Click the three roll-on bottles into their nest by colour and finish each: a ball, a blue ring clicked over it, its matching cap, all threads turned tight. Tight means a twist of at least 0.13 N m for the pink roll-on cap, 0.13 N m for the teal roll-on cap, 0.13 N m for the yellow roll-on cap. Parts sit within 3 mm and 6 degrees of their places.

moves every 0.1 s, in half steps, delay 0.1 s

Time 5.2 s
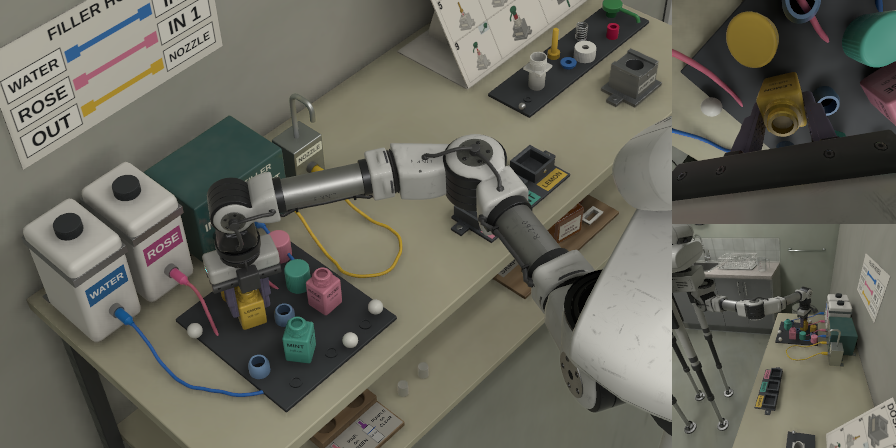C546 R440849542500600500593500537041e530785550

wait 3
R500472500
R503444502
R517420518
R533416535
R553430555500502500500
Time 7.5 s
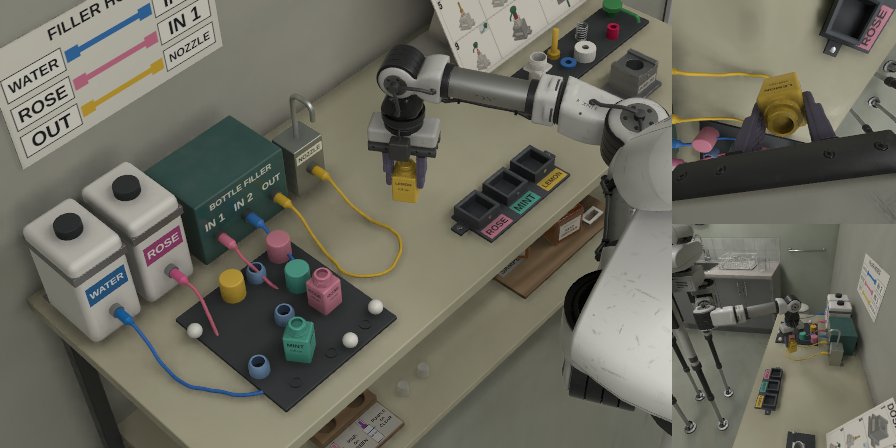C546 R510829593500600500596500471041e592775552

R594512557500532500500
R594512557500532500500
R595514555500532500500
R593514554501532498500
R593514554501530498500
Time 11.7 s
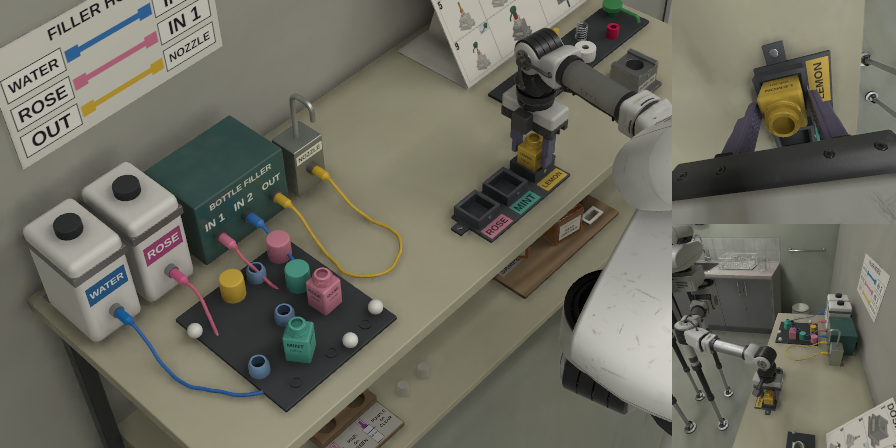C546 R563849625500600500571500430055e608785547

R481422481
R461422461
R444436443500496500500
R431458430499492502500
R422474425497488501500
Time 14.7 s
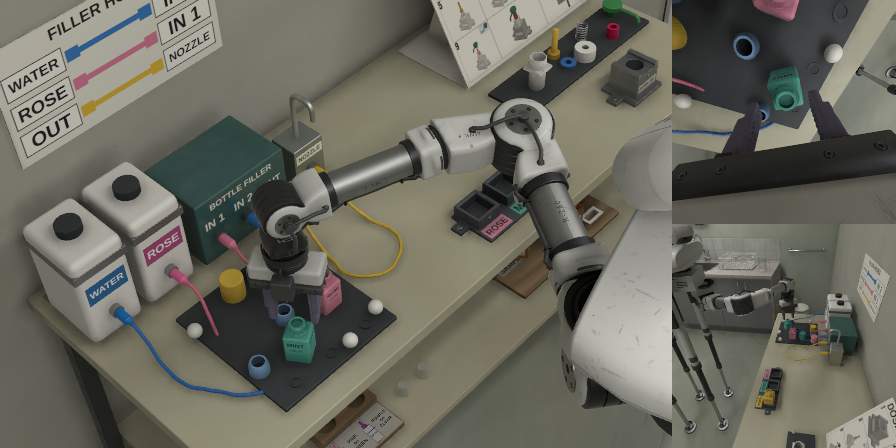C546 R461835525500600499598500481055e546771553

R500502500
R501516498
R502534497
R503548495
R500552496
R500546500501500498500
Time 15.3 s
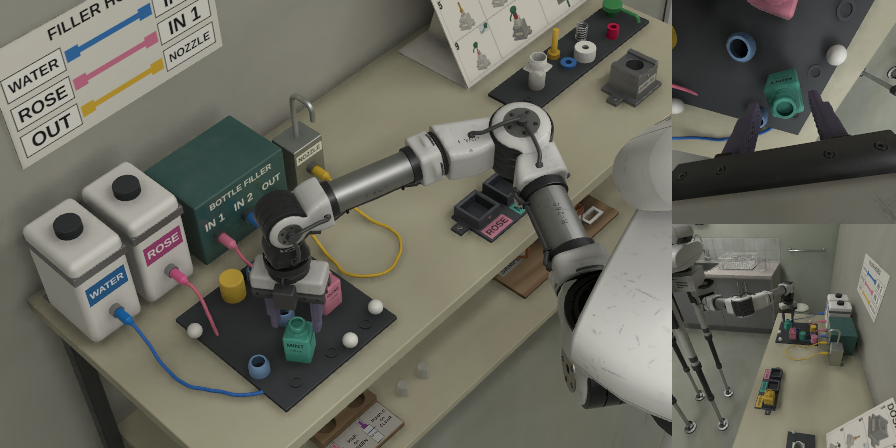C546 R461843525500600499598500481055e546776554

R499534502
R500518500
hold
hold
R502500501502500501477
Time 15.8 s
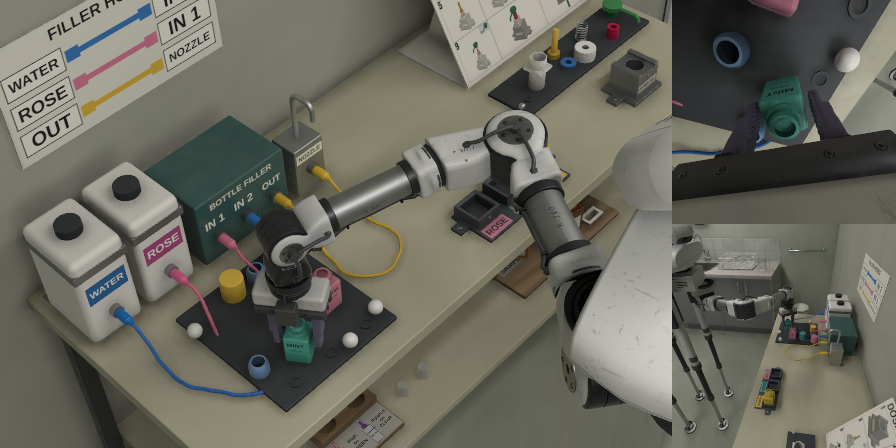C546 R461849524500600500598499481055e545778554

hold
hold
hold
hold
hold
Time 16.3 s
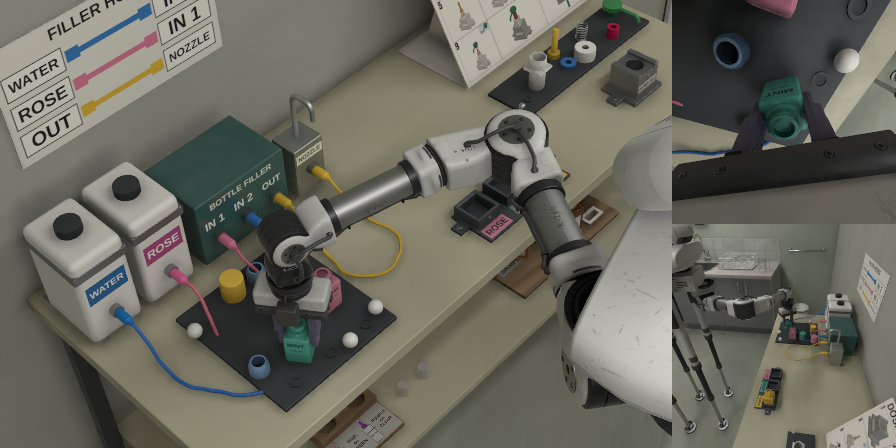C546 R461849525500600500598500481041e545777554

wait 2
R500472500
R504446500
R530430505
R562432511
R584446524498500499500
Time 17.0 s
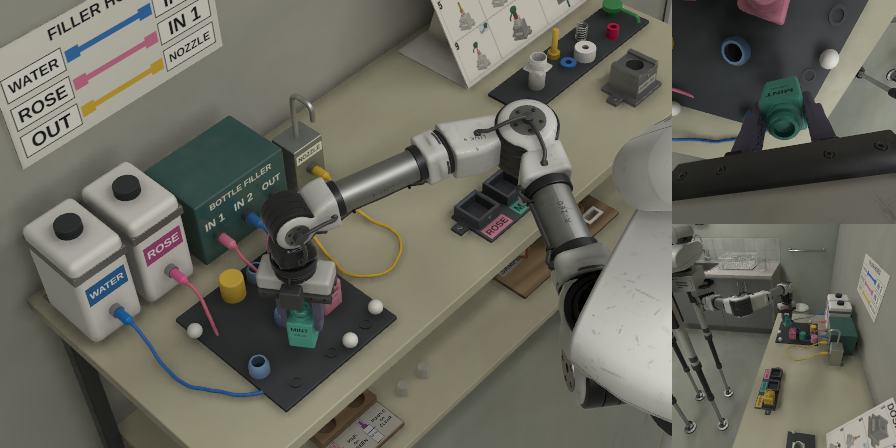C546 R467836526500600501598500481041e553771554

R594464535498504499500
R594480550498508499500
R591488558498514499500
R586494566498516499500
R582498573501518498500
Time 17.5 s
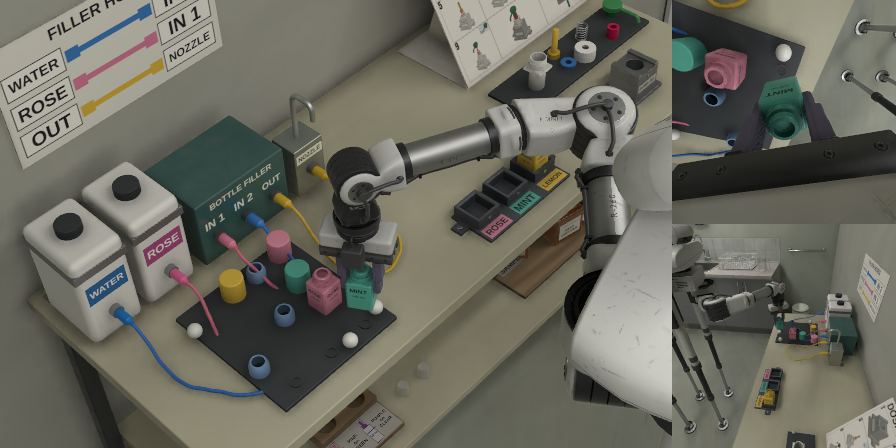C546 R491830539500600500596500472041e580769554

R579502578501518498500
R575504580500520500500
R573508584500520500500
R572510585501518498500
R569510586501518498500
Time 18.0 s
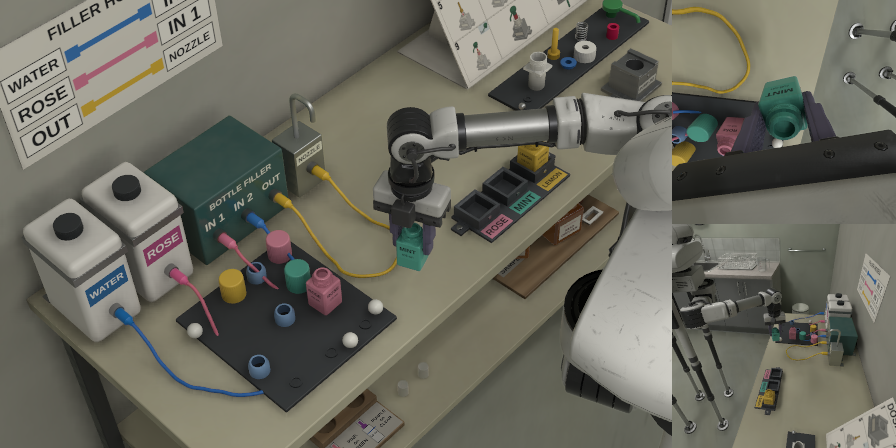C546 R511832560500600500590500456041e600771549

R567510585500520500500
R566510587500520500500
R566510587500518500500
R563510587502518501500
R563512587503518499500
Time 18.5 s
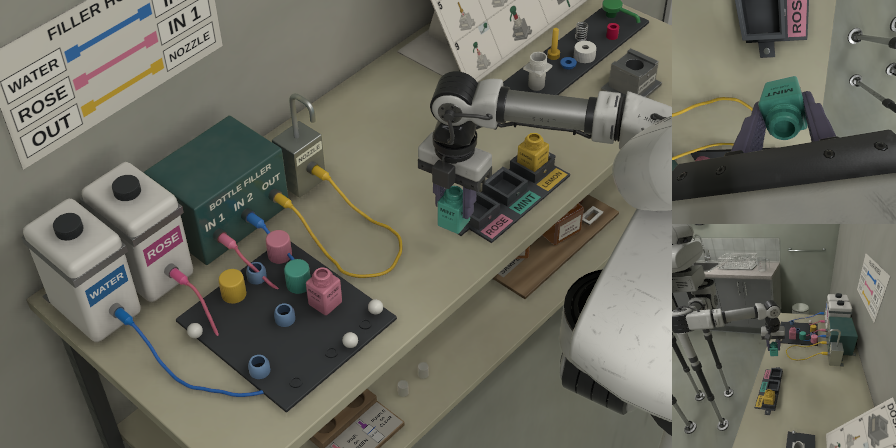C546 R528834583500600499581500441041e610774545

R565512588501518498500
R564514585500518500500
R563514584500514500500
R562516582503510499500
R550518567
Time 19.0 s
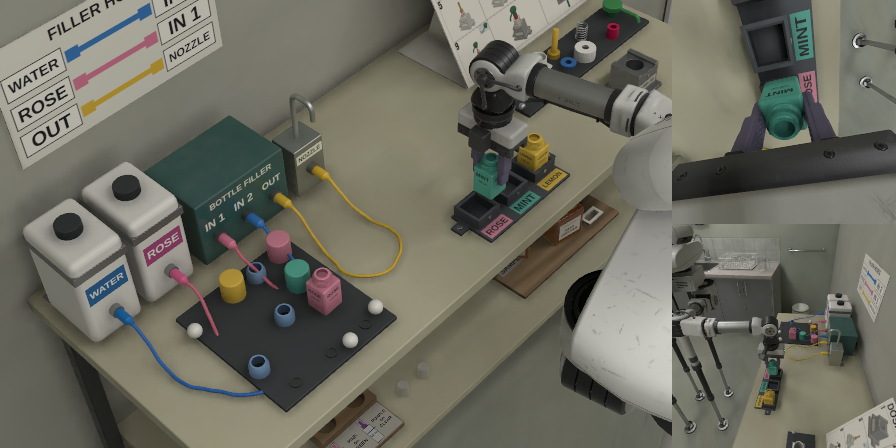C546 R545838605500600499572500431041e611778545

R536518548
R517510525500500500500
hold
hold
R498500499
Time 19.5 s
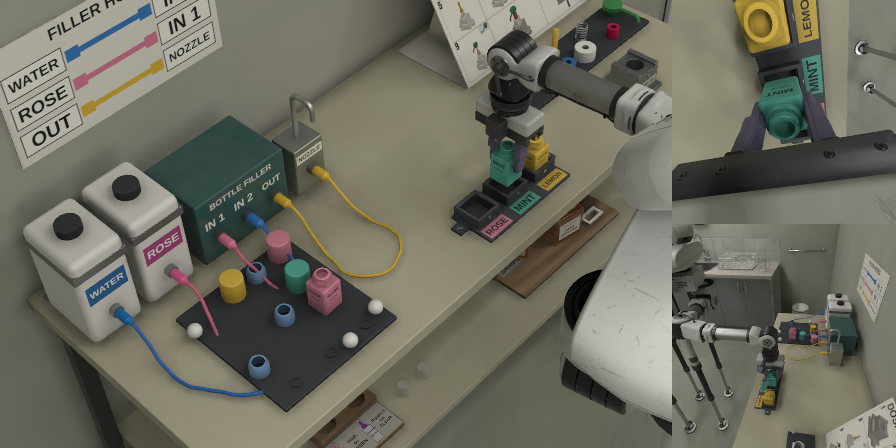C546 R550841612500600500572500430041e611780545

hold
hold
R501508503
R501516503
R501520503
R501518503
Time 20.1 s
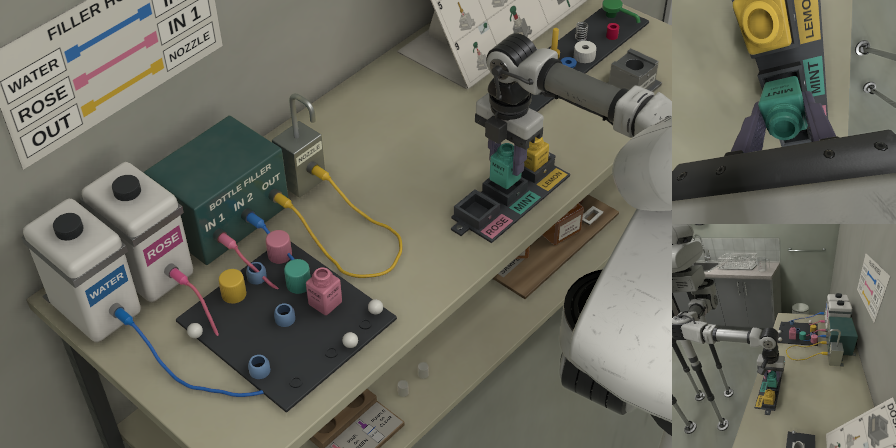C546 R550843612500600500572500430041e610781546

R500524500
R500534500
R500542500
R500536500
R500524500
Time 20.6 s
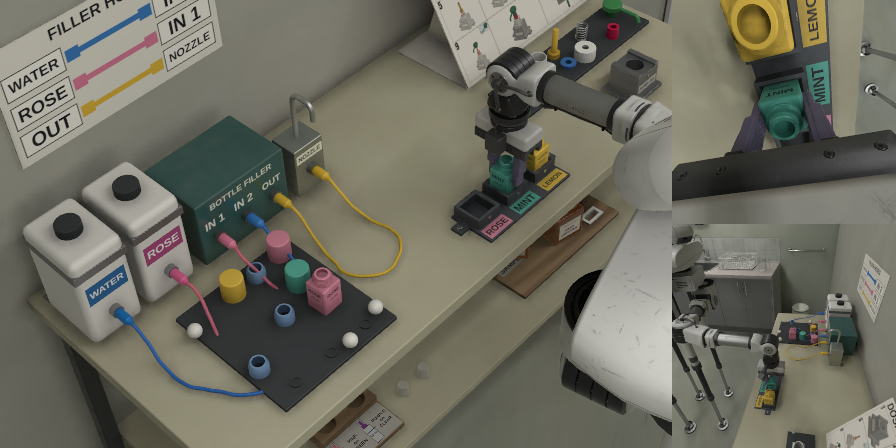C546 R550849612500600500572500430041e610784546

hold
hold
R501512503
R501504503499500502514
R500502500
hold
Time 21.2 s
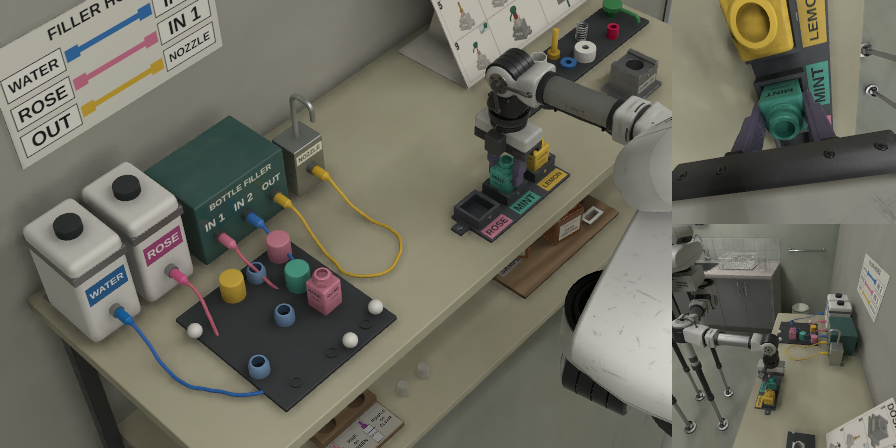C546 R550849612500600500572500430041e611784546

hold
hold
hold
R500498500500500500500
hold
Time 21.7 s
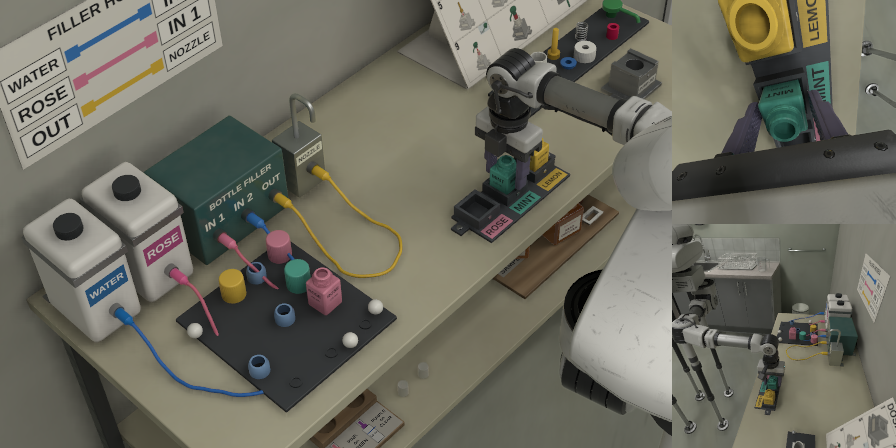C546 R550850612500600500572500430055e611784546

hold
hold
R500472500
R498444499
R488422490500496500500
R470418476500490500500
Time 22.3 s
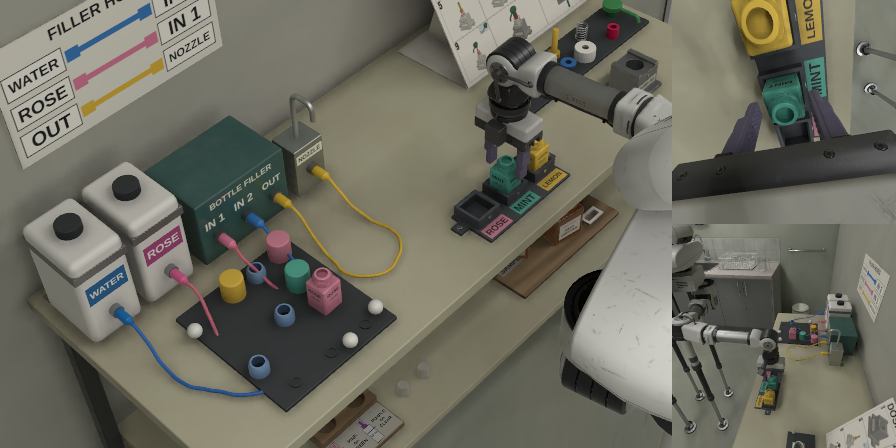C546 R549840611500600500572500431055e610779545

R446434459500476500500
R426460444500462500500
R416480435498450499500
R412488433498444499500
R415494432500442500500
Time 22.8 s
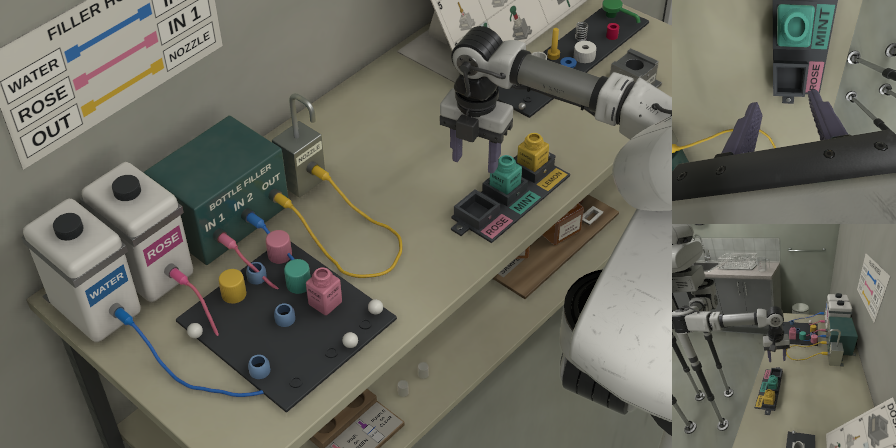C546 R531829597501600500592499461055e605774547

R415498432499440502500
R414502434499440502500
R412506433500442500500
R413508431500442500500
R415506432498442499500
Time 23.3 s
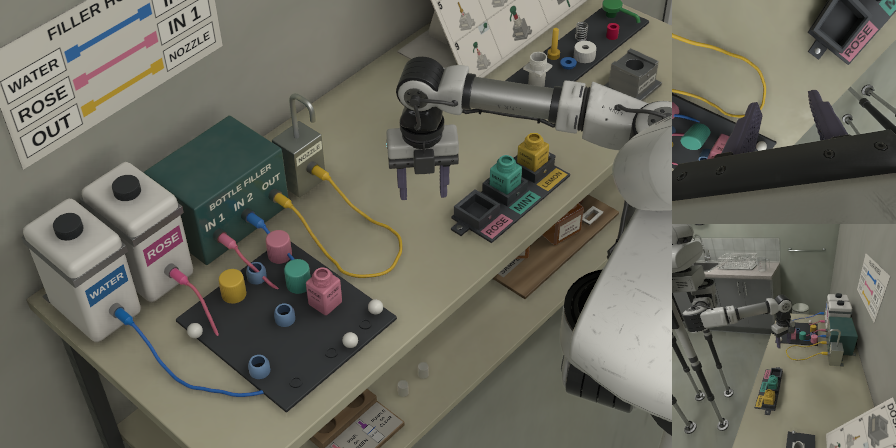C546 R508830579500600501599500514055e593774552

R414506434497440501500
R412508433499440502500
R415510432499442502500
R415510432500444500500
R414512434500454500500
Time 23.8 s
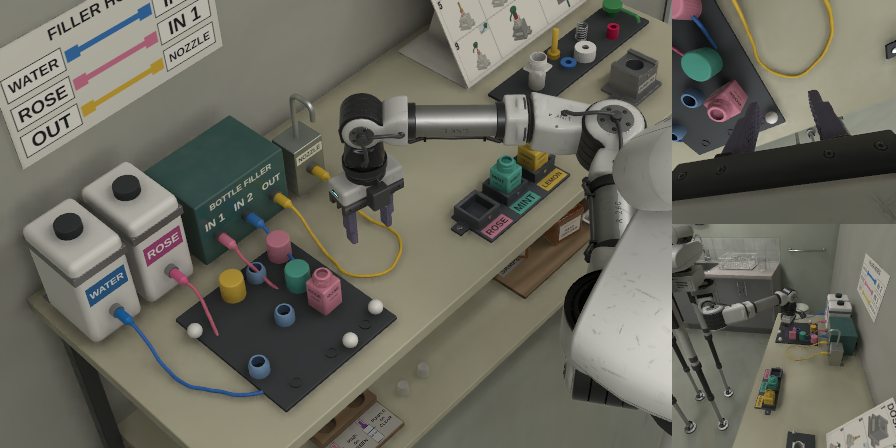C546 R485832562500600500578500563055e575777556

R417514436500466500500
R433516448500480500500
R454516464
R477510481
R493504493
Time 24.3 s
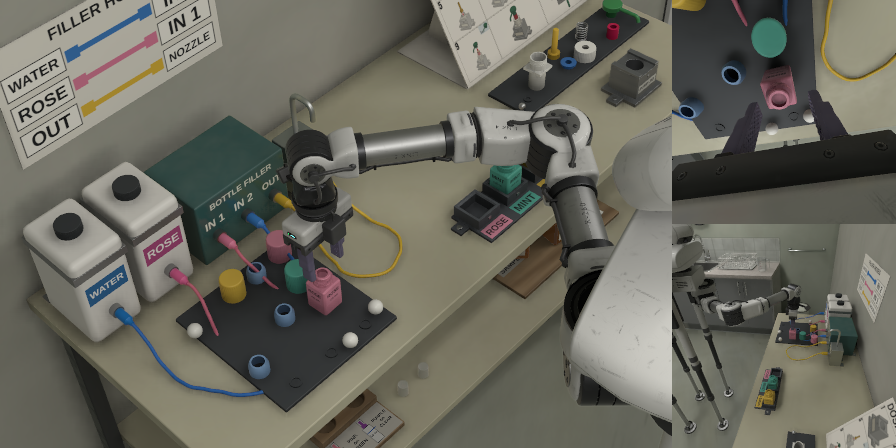C546 R470835550501600500566499575055e560778557

hold
hold
R500516500499500502500
R500534500
R500548500
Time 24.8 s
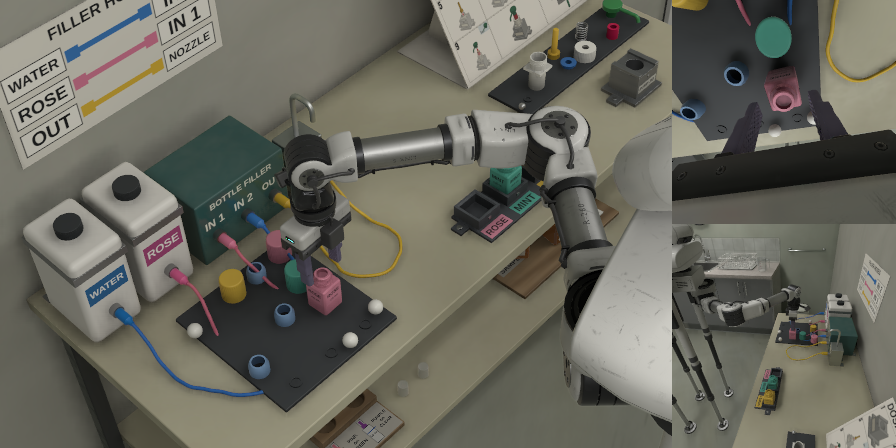C546 R470839550500600499566501575055e560780557

R500552500
R498546499
R500534500
R500516500
hold
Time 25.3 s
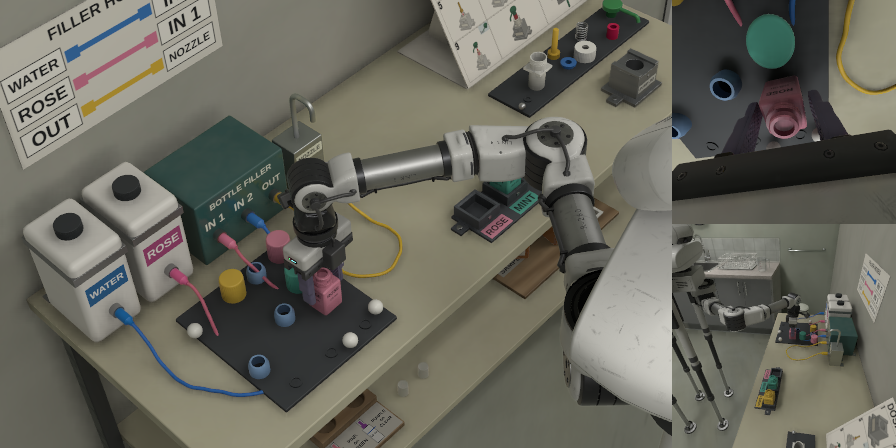C546 R470849550500600499566501575055e560785557

R500500500
R500500500500500500477
hold
hold
hold
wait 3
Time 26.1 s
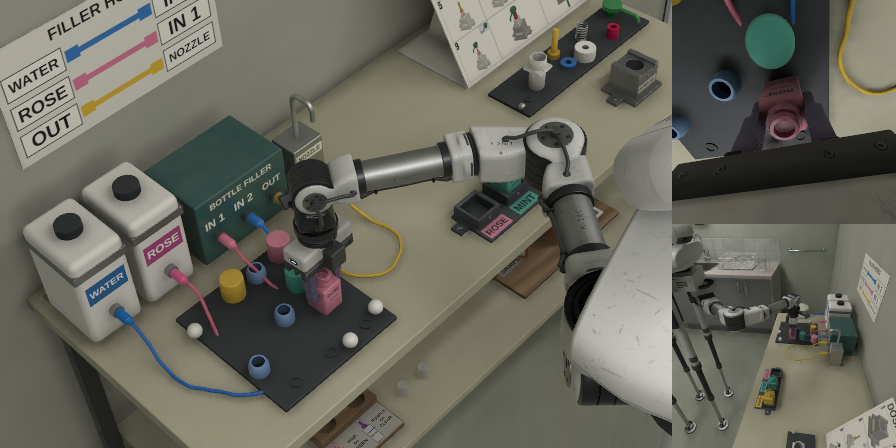C546 R470849550500600499566501575041e560785557

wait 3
R502476501
R508452505
R534450524500502500500
R563466547500508500500
R580480560500530500500
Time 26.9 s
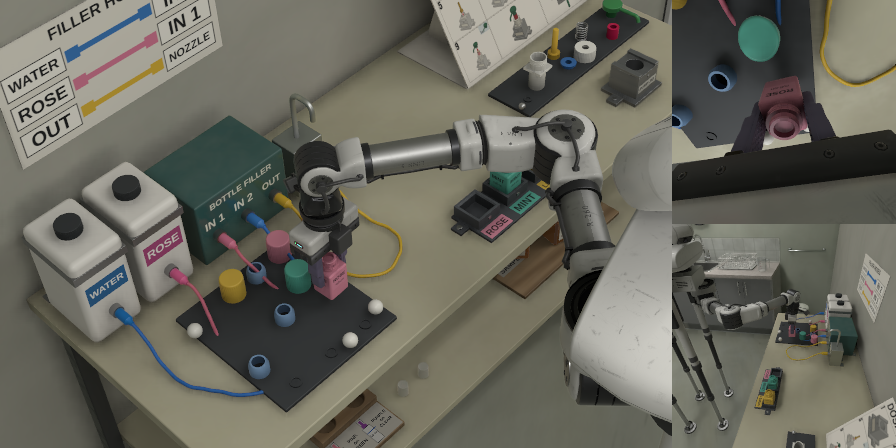C546 R477840555500600500568500573041e567781557

R585488563500552500500
R585492563500568500500
R584496562501576498500
R584498562501578498500
R584500562500578500500
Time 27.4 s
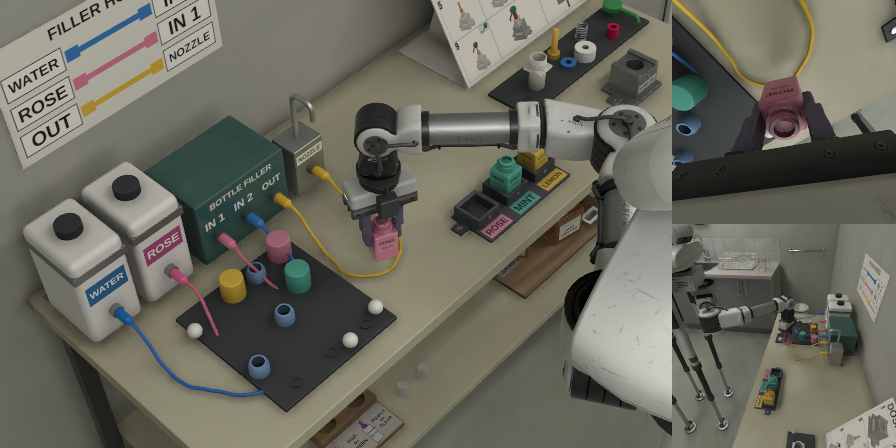C546 R499838571500600500598500522041e588778554

R585500563500578500500
R586500562500578500500
R585500561500578500500
R584500562500576500500
R584504562501568498500
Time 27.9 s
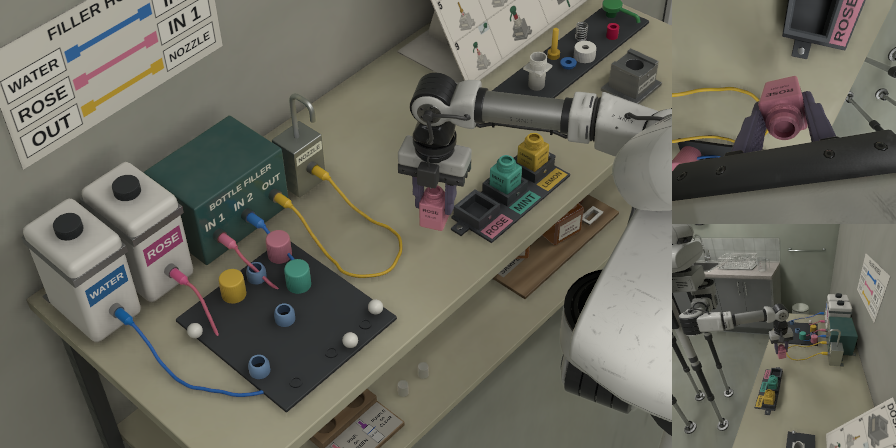C546 R521838587499600500588501453041e603777549

R580508560501558498500
R564510548500536500500
R545512533
R524510518
hold
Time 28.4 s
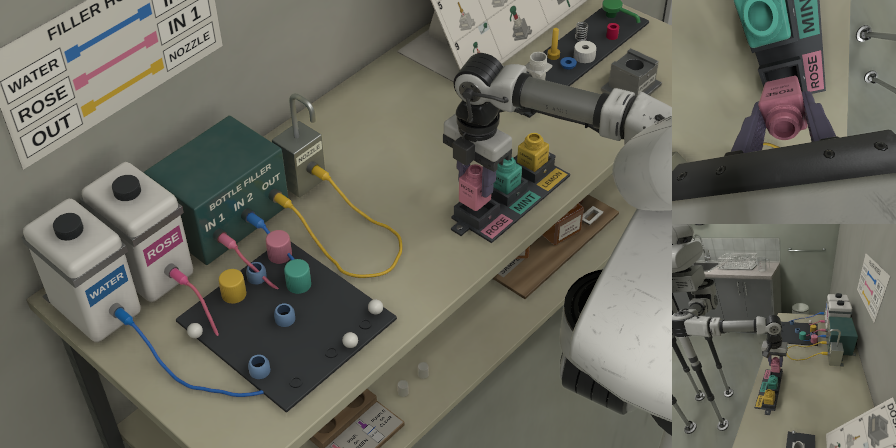C546 R536841598499600500572500430041e609778546

hold
hold
hold
R500514500
R500530500500502500500
R500538500
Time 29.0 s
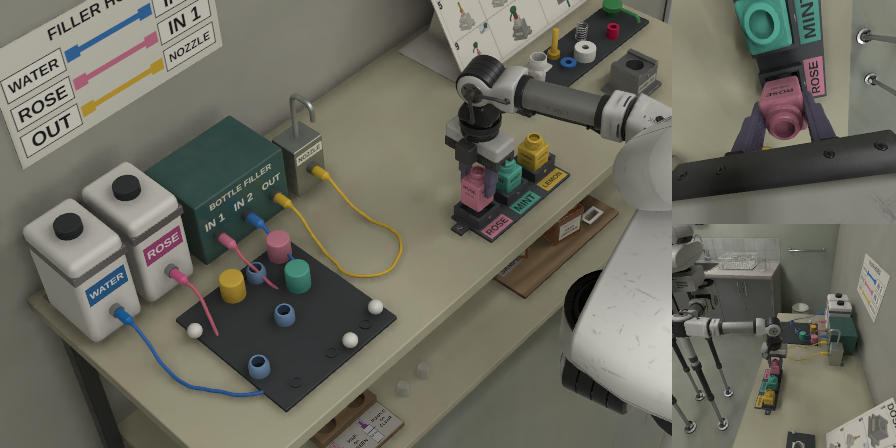C546 R536844598500600500571500430041e609779546

R500536500
R500536500
R500532500
R500524500
hold
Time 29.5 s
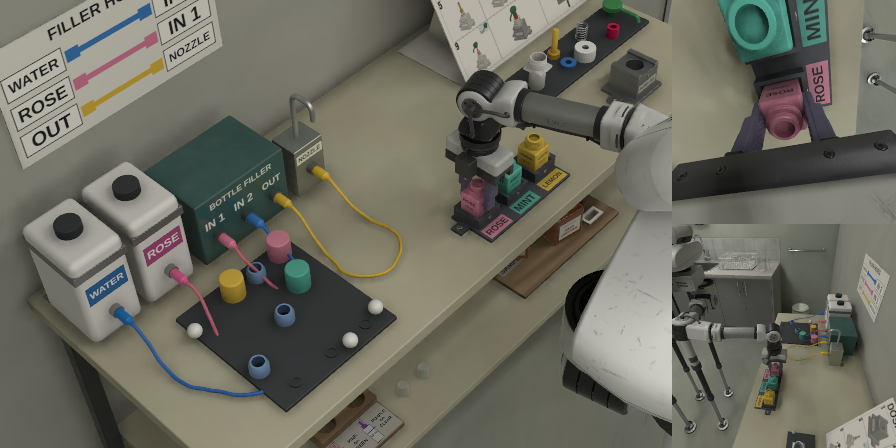C546 R536849598499600500571500430041e609782546

hold
R500512500
R500504500500500500514
R500502500
hold
R500500500
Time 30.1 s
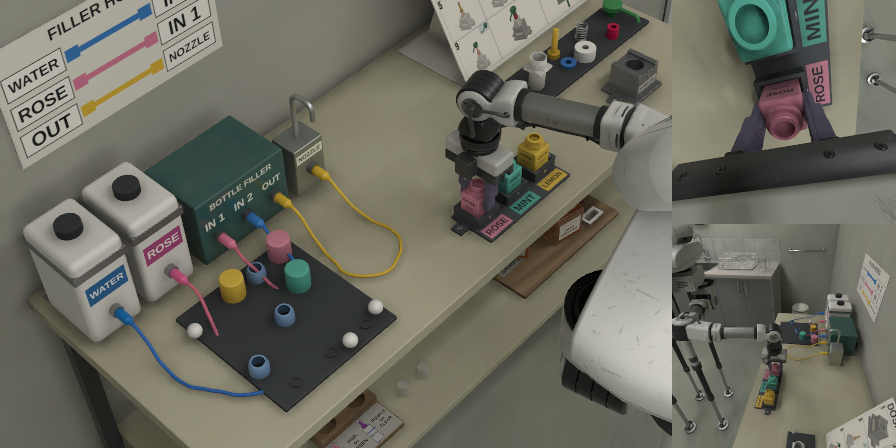C546 R536849598499600500571500430045e610782546

hold
hold
R500500500
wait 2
R500472500
R498442499500500500483
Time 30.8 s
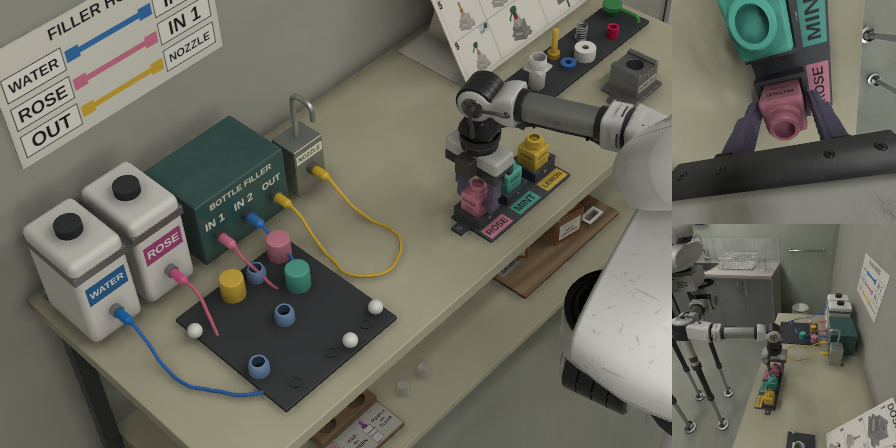C546 R536848598499600500571500430055e610781546

R495416497
R486412491
R454440476
R420478459
R403502448
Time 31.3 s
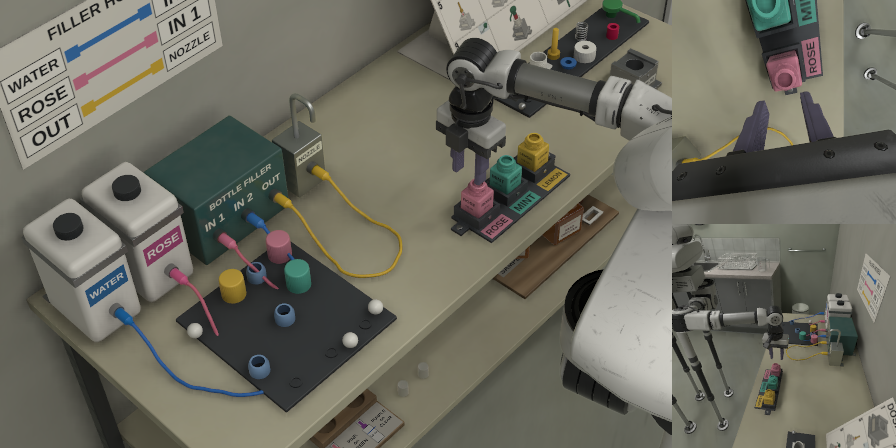C546 R527831593499600500571500430038e605772547

R401506447
R401506447e434506527
R401508447
R401510447
R403508448500500500500
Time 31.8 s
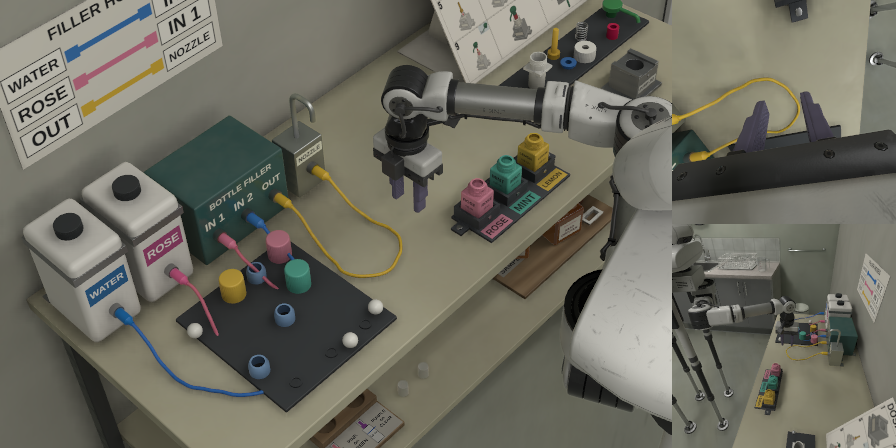C546 R501833580500600500571500430038e587773553

R403508448
R403508448
R403508448
R403508448
R401508447
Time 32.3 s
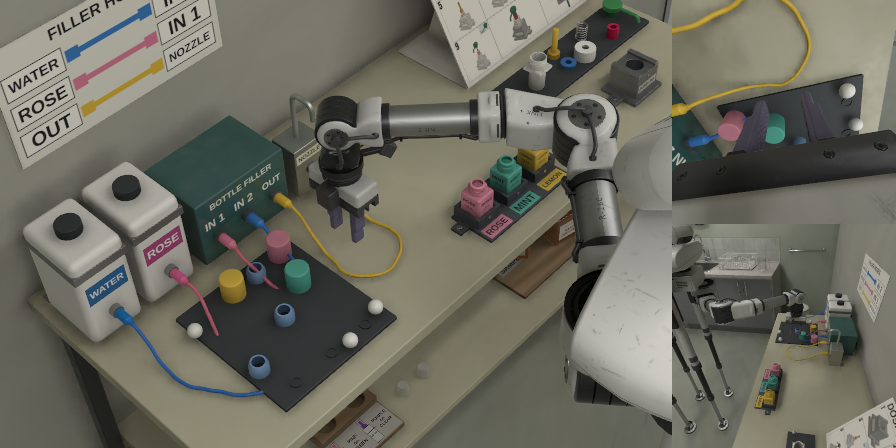C546 R476835566500600500571500430038e565773556

R403510448
R403510448
R403510448
R401508447
R403510448
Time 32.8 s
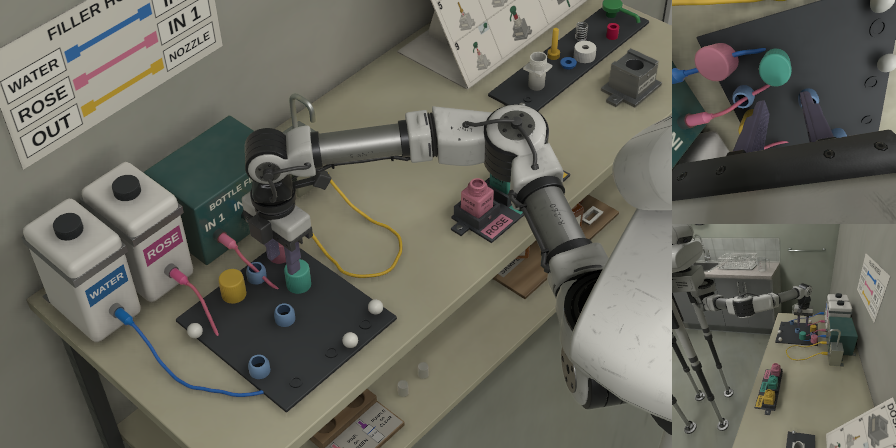C546 R450838552500600500571500430038e539775552

R403510448
R403512448
R403512448
R409514450
R427516459
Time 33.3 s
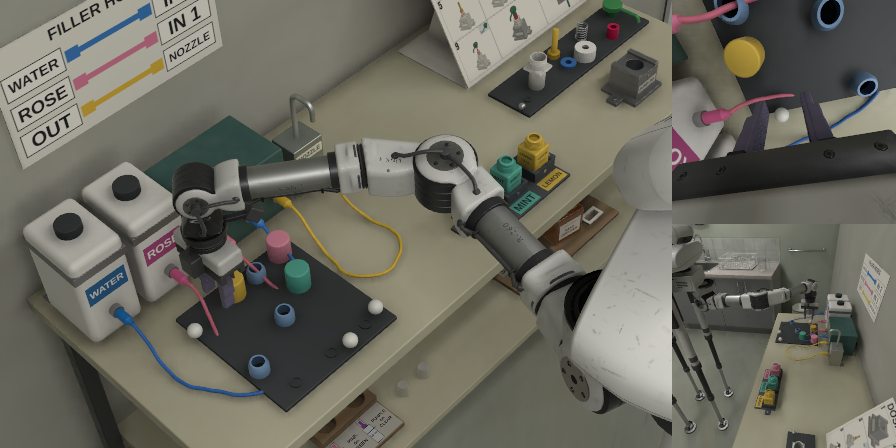C546 R424841539501600500571499430038e514779540

R447518471
R471510486
hold
R500500500
R500500500
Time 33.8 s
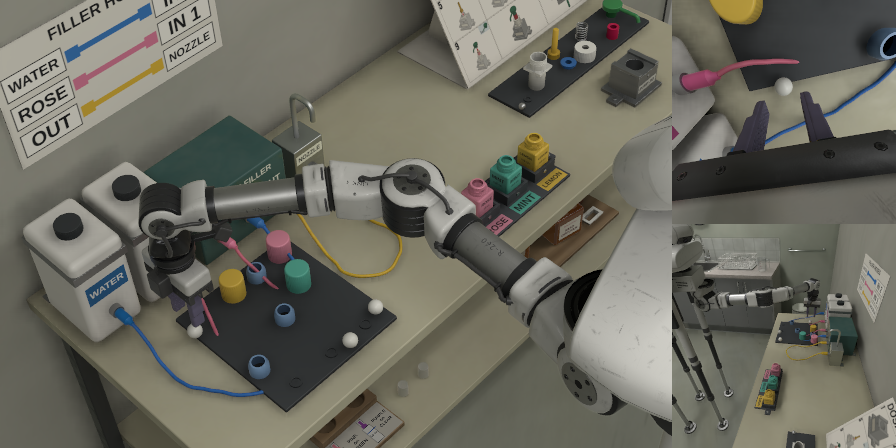C546 R417843535500600500571500430038e507781535

R500504500
R502526504
R504550505500498500500
R502558504
R501550503
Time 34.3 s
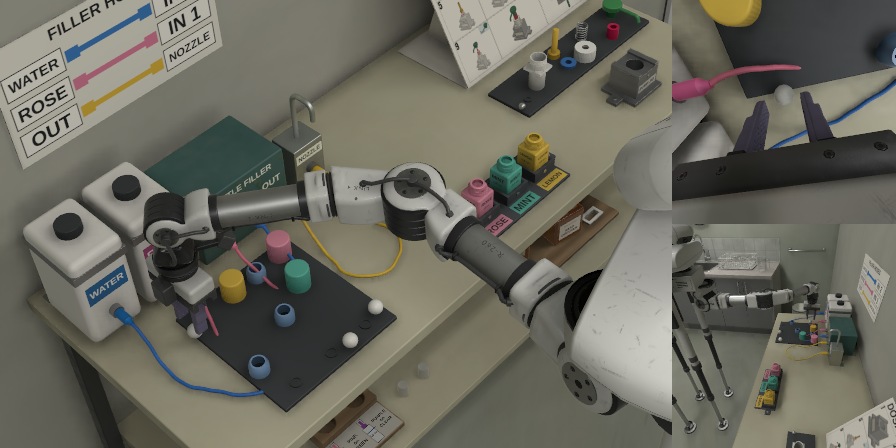C546 R417852536500600500572500430038e507785536

R500528500
hold
R500500500
R502500501500500500481
hold
hold
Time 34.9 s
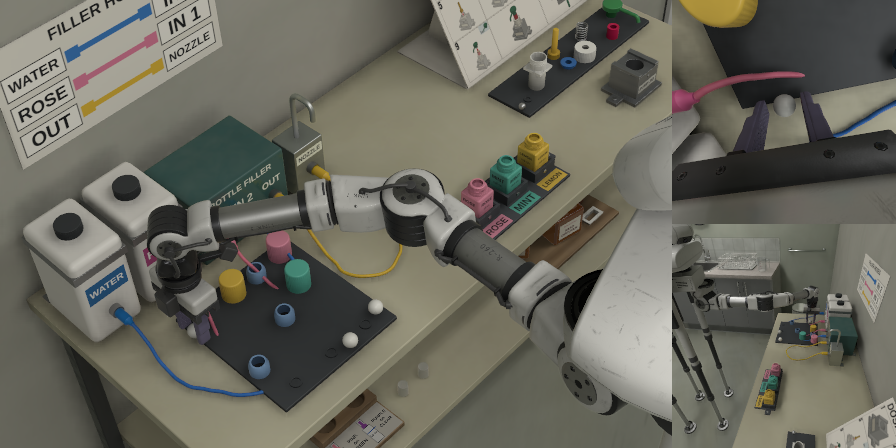C546 R418855536500600500572500430037e507787536

hold
R500500500500500500492
hold
hold
R500500500500500500504
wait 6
R502472501
R510446506
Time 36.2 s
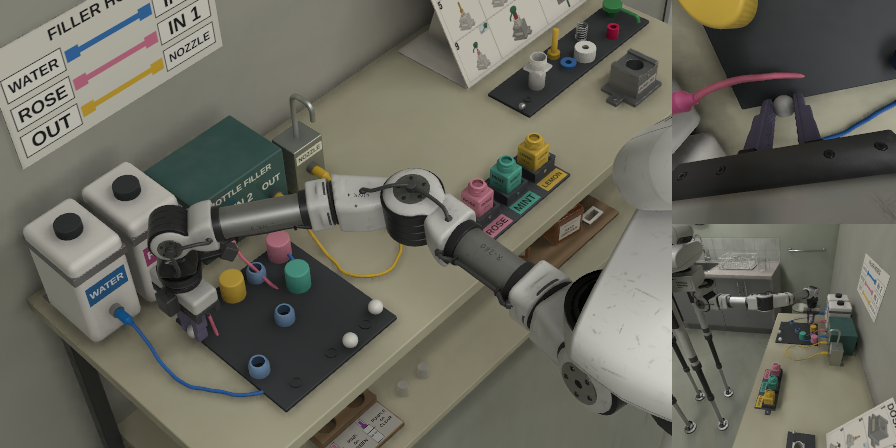C546 R418855536500600500572500430023e507786536

R539440525
R569454544
R589466558
R595474560
R596480558
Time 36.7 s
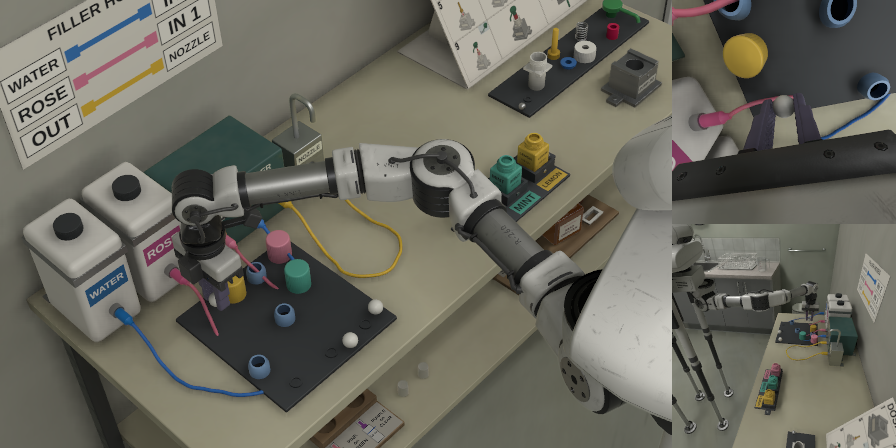C546 R433842545499600500572501430023e525778547

R595484560
R595486560
R595488560
R595488560
R595488560
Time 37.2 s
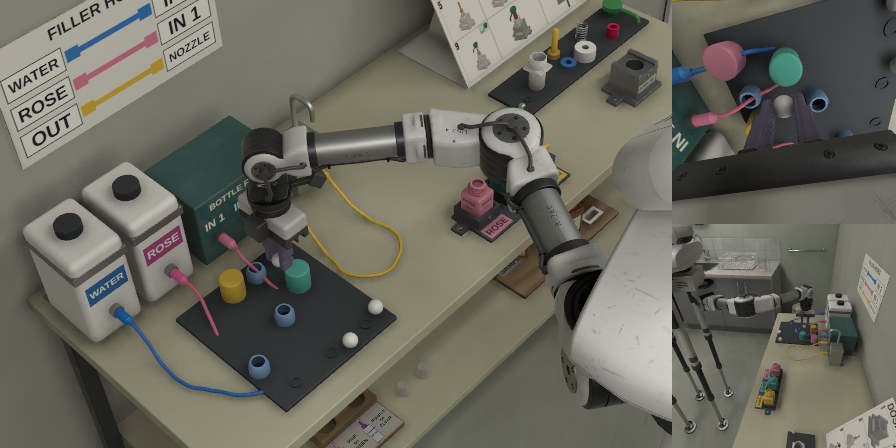C546 R458838561499600500572500430023e550775555

R596490561
R596490561
R595492560
R595492560
R596492561
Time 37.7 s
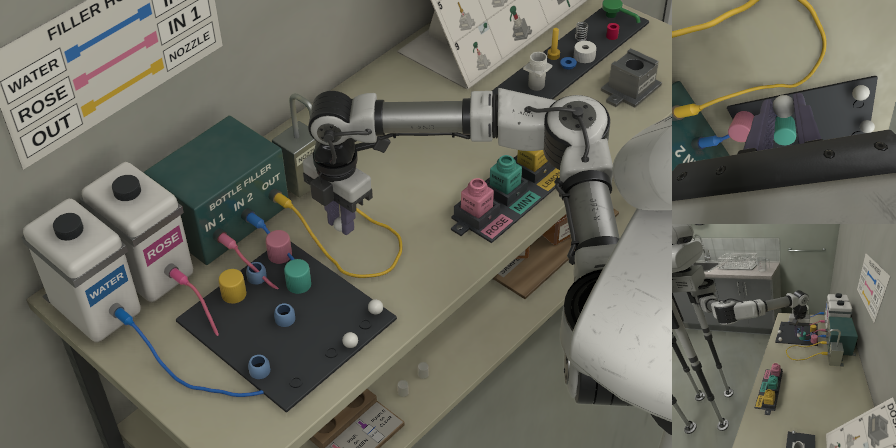C546 R483836576499600500572500430023e573774556

R596492561
R595494560
R595494560
R596494561
R598492559
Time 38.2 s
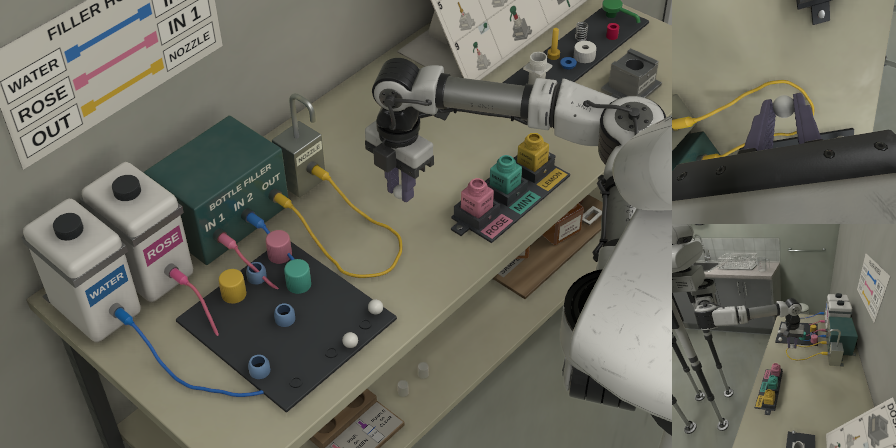C546 R508834592500600500572500430023e591774553

R596494558
R595494560
R595496560
R596496561
R598498559
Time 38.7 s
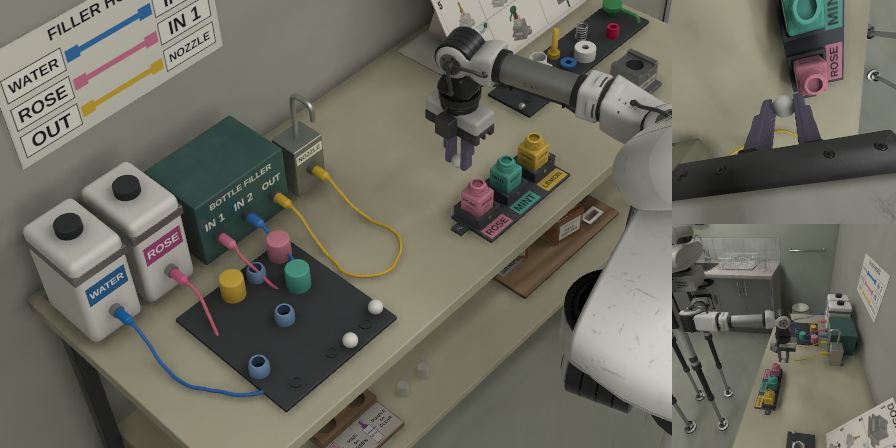C546 R534832608500600500572500430023e602775548

R596500558
R595504560
R591508558
R573514546
R551518532
